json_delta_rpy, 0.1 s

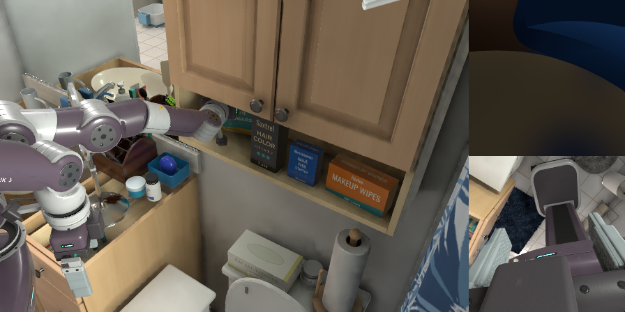R 283 36 94, 0 1 -100, 0 -100 -1, 94. L 628 589 99, 41 90 -14, 91 -41 1, 60. Camera 458 -473 703, 14 78 -61, 99 -17 1

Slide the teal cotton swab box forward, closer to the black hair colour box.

{}
